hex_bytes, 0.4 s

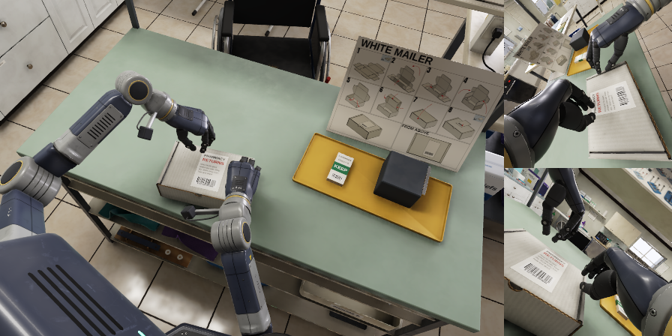R -3 794 484, 7 83 56, 10 -56 82, 14, tips 15 33 124, 22 60 127, 3 62 126, -13 63 123, -30 62 111. L -115 774 557, 5 100 -2, -100 5 -4, 10, tips 15 -36 124, 21 -59 127, 4 -62 126, -13 -62 122, -29 -65 111. Base. Camera 1753, 3 84 54, 100 -4 0

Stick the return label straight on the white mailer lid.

54972F55180080080074D8007B47F77F485B7EF80E8437E680B8467F18108817E798BC0F6A48008008007587FC85B8007F27987ED7FF7AB7F18007947F58117957F0800800800
